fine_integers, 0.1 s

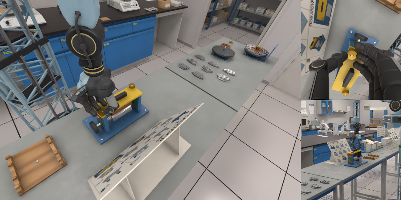R 484 -231 181, 0 0 -100, -97 24 0, 22, tips 0 -20 175, 30 17 177, 0 25 178, -30 18 177. Camera 700 -562 626, -8 70 -71, 97 20 9
48382,-23131,18101,-19321,24757,-35,2210,0,-2023,17490,3034,1714,17704,0,2517,17836,-3034,1752,17685

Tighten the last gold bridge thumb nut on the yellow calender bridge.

48388,-23149,18083,-16862,26496,-35,637,0,-1044,17073,3034,1477,17601,0,1617,17636,-3034,1533,17575
